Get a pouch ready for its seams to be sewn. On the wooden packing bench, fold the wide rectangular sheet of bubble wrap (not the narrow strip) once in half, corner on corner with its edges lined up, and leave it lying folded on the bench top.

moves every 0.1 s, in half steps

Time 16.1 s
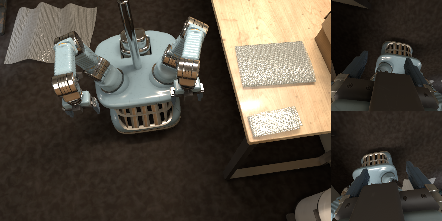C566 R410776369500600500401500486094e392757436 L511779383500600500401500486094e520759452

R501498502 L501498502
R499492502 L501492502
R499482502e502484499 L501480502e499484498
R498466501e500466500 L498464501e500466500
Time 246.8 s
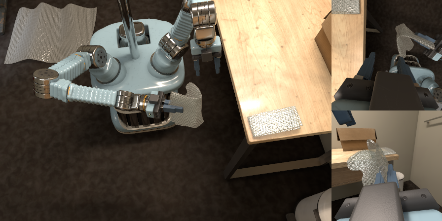C566 R507762366597488480478482404009e372761395 L527733387512596474401510490057e519730463

R493500496484504501500 L447494484494460514500
L445498483494460516500
L445502483496460516500
L447504484496462514496
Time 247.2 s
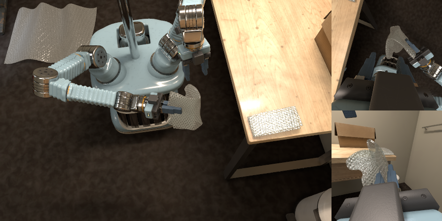C566 R506762365597487479477475406009e372760396 L518733384510596473406500467054e515729459

L457504488497468511500
L471502492497478509500
L484500496499488504500
hold
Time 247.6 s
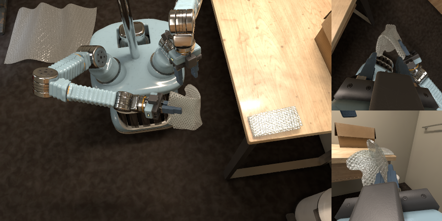C566 R506762365597487479477475406009e372760396 L510734381508596473414493449050e512729458

L499498502
hold
L501498502498500501500
hold
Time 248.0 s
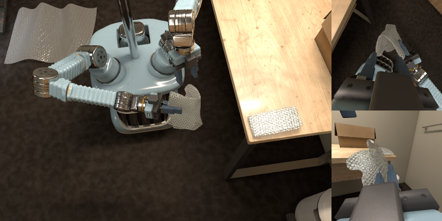C566 R506762365597487479477475406009e372760396 L510735381508596473415493448050e512729458

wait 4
R501498502
hold
hold
hold
L504504507497502505500
L508512512491504511500
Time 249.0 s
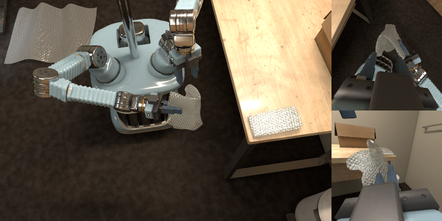C566 R506763365597487479477475406009e372760396 L511735382506596472415491449050e513729459

L515522521487506519500
L516528526482508522500
R501496502 L517530528480508525500
L515530529480508525503e599538566
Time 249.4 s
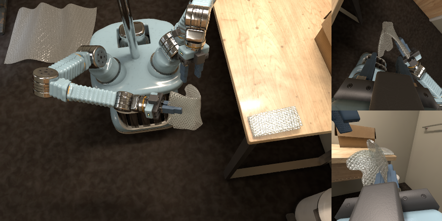C566 R506762366597487479477475406009e372760396 L514741386491591461415472455050e529732472

L514530527480508525500
L514534525480510525500
L511538522482508524500
L504542513484508522500
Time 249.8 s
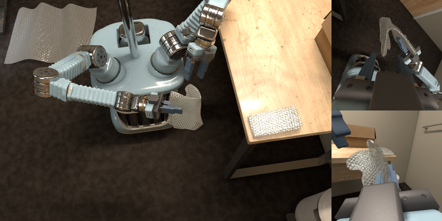C566 R507762366597487479477475406009e372760396 L516749390474583450419453465053e547742484

L498538501489504514500
R501496504 L501496502500500500500
hold
hold
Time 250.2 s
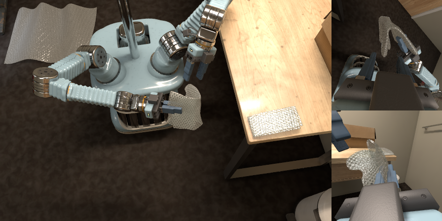C566 R506762366597487479477475406009e372760396 L516749390473582450419453465053e549743485

hold
R501498502
hold
L503496503
Le493494504
Le479486513
Le465480517
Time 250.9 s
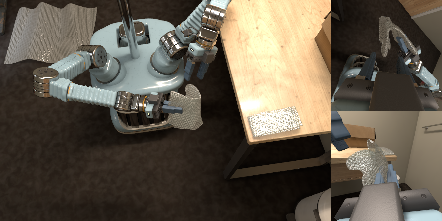C566 R507762366597487479477475406009e372760396 L516749390473582450419453465053e547743487

Le461478518
Le461480516
R499496502 Le463480515
Le464484513
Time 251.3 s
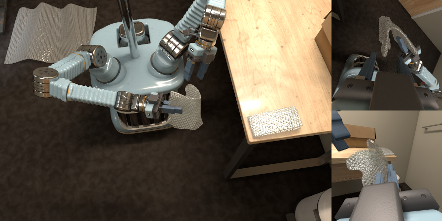C566 R507762366597487479477475406009e372760396 L516749390473582450419453465053e540739490

Le466484510
L499498502e466486510
Le465486508
Le466486506
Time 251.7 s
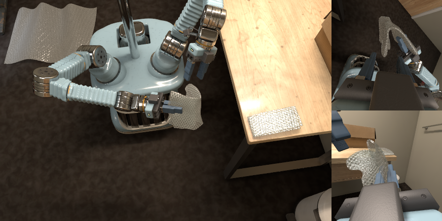C566 R507762366597487479477475406009e372760396 L516749390473582450419453465053e533736492

Le468488505
Le468488503
Le468488503
Le467488502
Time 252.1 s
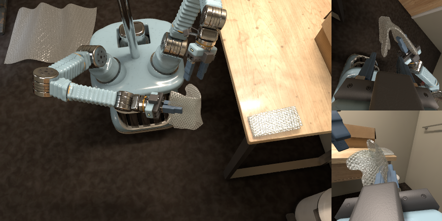C566 R507762366597487479477475406009e372760396 L516750390473582450419453465053e527733493

Le465490502
Le465490500
Le464490498
Le464490498
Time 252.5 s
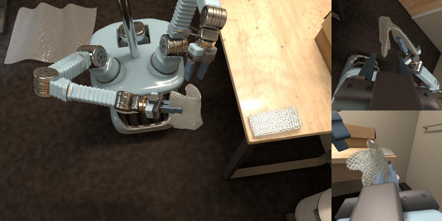C566 R507762366597487479477475406009e372760396 L516749390473582450419453465053e520731493

Le461490497
Le465492496
hold
hold
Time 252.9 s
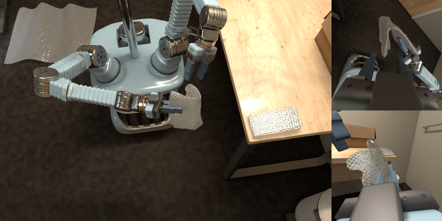C566 R507762366597487479477475406009e372760396 L516750390474583450419453465053e513730492

hold
L496514495497500503500
L494532487494502508497
L490546480494502508500
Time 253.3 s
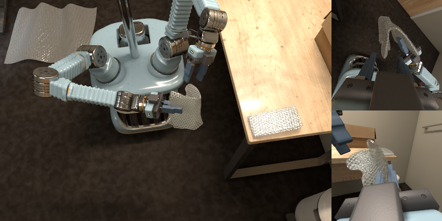C566 R507762366597487479477475406009e372760396 L516753389471581449420450466050e514730493

L484552474495502506500
L480552468
L480550466
L482540474
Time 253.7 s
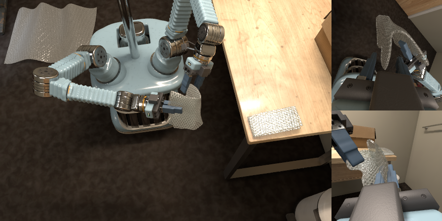C566 R507762366597487479477475406009e372760396 L512763383469579448421448468050e515730491

L486528481498500501460
L491514490498500501460
L494502495500500500460
L496496499500500500469
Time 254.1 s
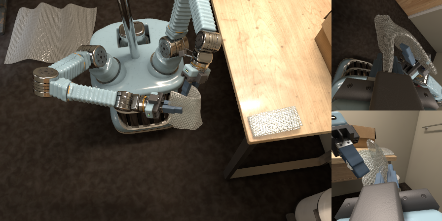C566 R507762366597487479477475406009e372760396 L510768380469579447421447468017e516730490

hold
hold
hold
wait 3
R494496502 L503494503499510490500
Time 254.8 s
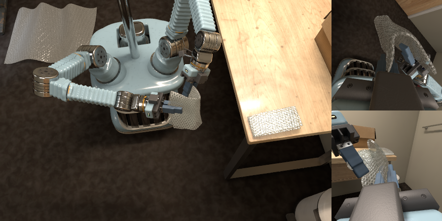C566 R507762366597487479477475406009e372760396 L510767380469579447421448469009e516730490

R488496502 L506492507498520478500
R478498502 L509492510496534466500
R472498504 L510492512496542457500
R463498503 L507492510496548453500
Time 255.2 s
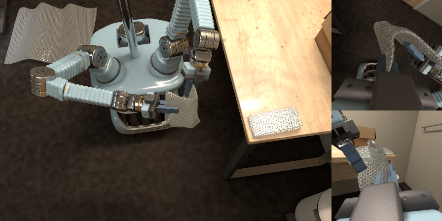C566 R502762366597487479476475406009e369760397 L512766381476584452406468491009e517730489

R457496504 L503490510496548453500
R451496504 L498488507498550452500
R450496507 L495488506499552454500
R451496504 L494486500499552456500
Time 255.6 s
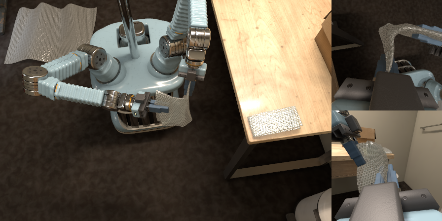C566 R493762367597487479476475406009e360763399 L512765382488590457403499525009e519730486

R454498506 L495486497501554460500
R457498504 L498484492503554460500
R462498505 L500484487505556461500
R470496503 L506484484506556463500
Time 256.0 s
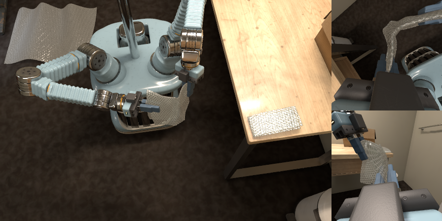C566 R485762367597487479476475406009e352768401 L512762380497593462422522559009e522730480

R476496503 L513482480506558465500
R486496502 L520482475507558467500
R494498502 L522482468507560469500
L522480462510562470500
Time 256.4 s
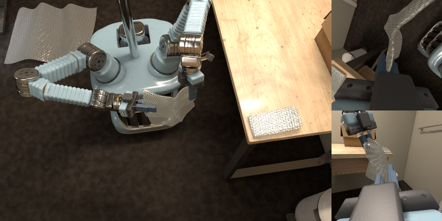C566 R482762367597487479477475406009e348771402 L515759375504594467457532585009e525730470

L519480459508562472500
L516480456509562474500
L514480456510562476500
L512482463509550483500
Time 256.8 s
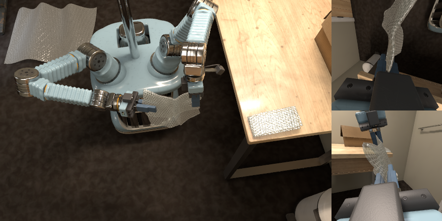C566 R482762367597487479477475406009e349771402 L519755366506596471501529596009e527733456

L509488474507536488500
L505492488502518493500
L501496498501508496500
hold
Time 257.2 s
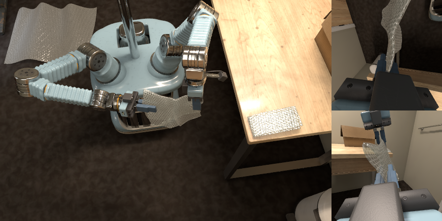C566 R482762367597487479477475406009e349771402 L519755363507596473513526596009e527735450

hold
hold
L502496501
L506494498500502500500
L510492497500504500500
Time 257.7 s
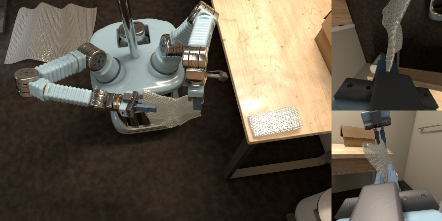C566 R482762367597487479477475406009e349771402 L520754363507596473514526596009e527735449

L510492497
L512492498
L511492497499502498500
L511492497499504498500
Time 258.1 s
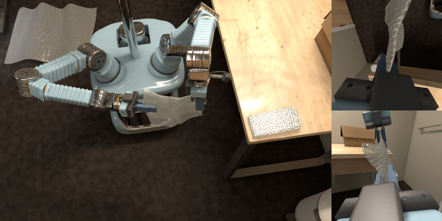C566 R482762367597487479477475406009e349771402 L522753362507596473516526595009e528735448

L510490497
L510492499500504500500
L510492499
L510492497499504498500
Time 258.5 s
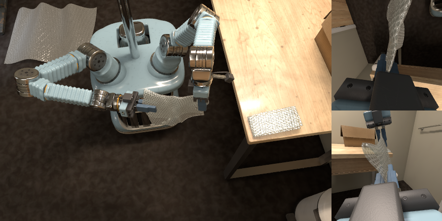C566 R482762367597487479477475406009e349771402 L524752361507596473518526595009e528736447

L511492497
L511492497
L512492498500502500500
L510492499500504500500
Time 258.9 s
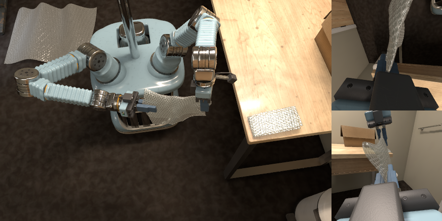C566 R482762367597487479477475406009e349771402 L526751360507596472520526595009e528736445

L512490498
L512490498501502498500
R499498502 L497498503500500500500
R499498502 L493500504500500500500
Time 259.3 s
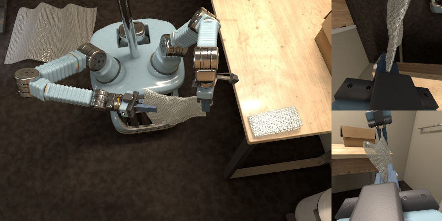C566 R483762367597487479477475406009e349770402 L527751360507596473520525595009e528737444

hold
hold
hold
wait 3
L498502513499490502500
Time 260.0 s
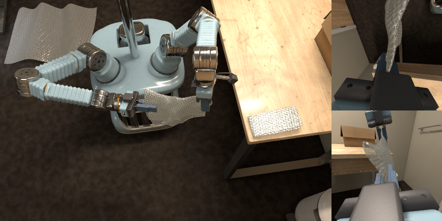C566 R483762367597487479477475406009e349770402 L527751360507596473520525595009e528737444

L498506528497476505500
L498510551495452512500
L497514568495434518500
L490518578495420525500
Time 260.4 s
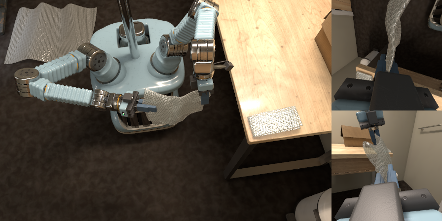C566 R483762367597487480477475406009e349770402 L526754370508596472484529594009e528733456

L478520580493416527500
L467522577493412527500
L457520573493412525500
L447518566495412526500
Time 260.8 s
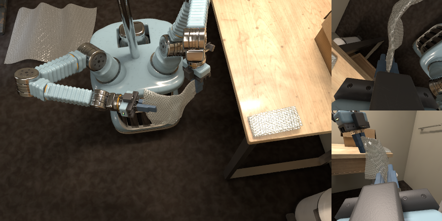C566 R483762367597487480477475406009e349771402 L519759385508596472430526567009e524730474

L438516558493412527500
L428516547493410527500
L425514537493410527500
L420510524493410527500
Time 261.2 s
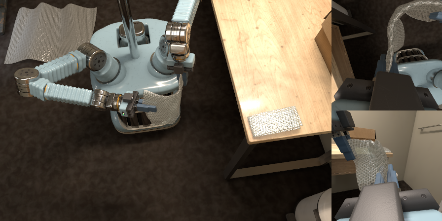C566 R483762367597487479477475406009e349770402 L507762393508596472403514521009e520730483

L419506514493410527500
L416502500493410527500
L419500489493410527500
L422496475492412528500
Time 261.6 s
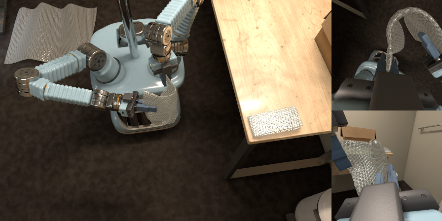C566 R482762367597487479477475406009e349770402 L490763393508596473411495455009e520729478

L428494467491412526500
L435490457491414526500
L446488451493420525500
L459486454494430523500
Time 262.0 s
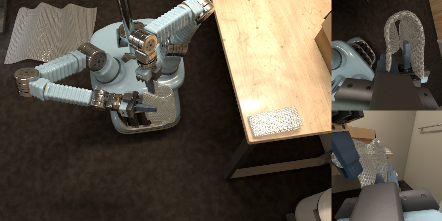C566 R482762367597487479477475406009e349770402 L477762384507596473450480416009e523731459

L470488461494440516500e492516425
L481490472495458512500
L492494486496478507521
L505498509499506498500
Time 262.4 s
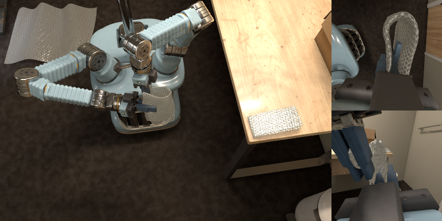C566 R482762367597487479477475406009e349770402 L474761379507596473473475407016e522733448

L517504528502534491540
L532508545505560482526
L548506555506578477522
L556496556507584475500
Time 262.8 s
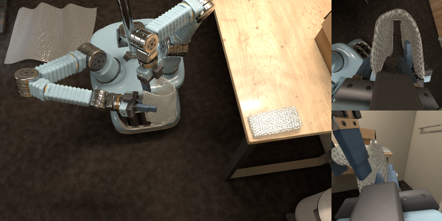C566 R482762367597487480477475406009e349771402 L481762387508596472435484426060e524731460

L560480553508584477510
L554456547506572479500
L542438542506558484510
L527424536503538489500
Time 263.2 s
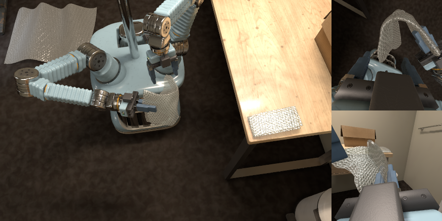C566 R482762367597487479477475406009e349771402 L490754396507596472408496462080e520729477

L515424521502520493507
L507432475501490502500
L504444430498466509505
L502458410498456513500
